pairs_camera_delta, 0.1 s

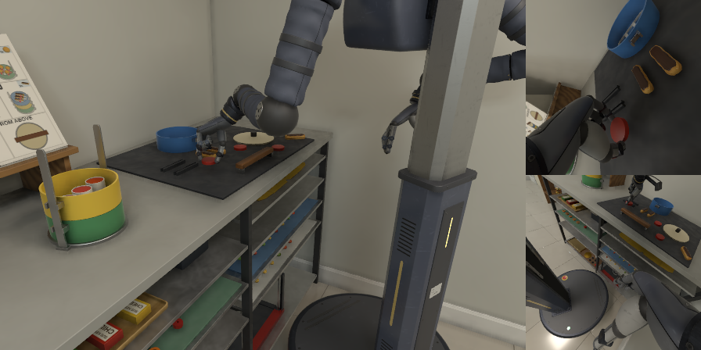R 456 -89 1186, 15 99 3, -97 14 19, 96, tips 15 -12 123, 21 106 124, 4 106 125, -13 107 122, -28 104 102. L -168 -53 1169, -11 99 6, 95 12 -29, 25, tips 15 -19 124, 15 -75 125, 7 -43 68, -10 -40 60, -21 -40 54. Base. Camera 1253, 0 -92 -39

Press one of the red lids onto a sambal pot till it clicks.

R: position x=+0 y=+0 z=+0 thumb thumb_x=+0 thumb_y=+0 thumb_z=+0 index index_x=+0 index_y=+0 index_z=+0 middle middle_x=+0 middle_y=+0 middle_z=+0 ring ring_x=+0 ring_y=+0 ring_z=+0 little little_x=+0 little_y=+0 little_z=+0 | L: position x=+0 y=-25 z=-10 rotation rx=-0.1 ry=+0.0 rz=-0.1 grip=-15 thumb thumb_x=+1 thumb_y=-12 thumb_z=-2 index index_x=+1 index_y=+12 index_z=-2 middle middle_x=+0 middle_y=+0 middle_z=-3 ring ring_x=+0 ring_y=-1 ring_z=-3 little little_x=+0 little_y=+0 little_z=-2 | base forward=+0 left=+0 turn_left=+0.0
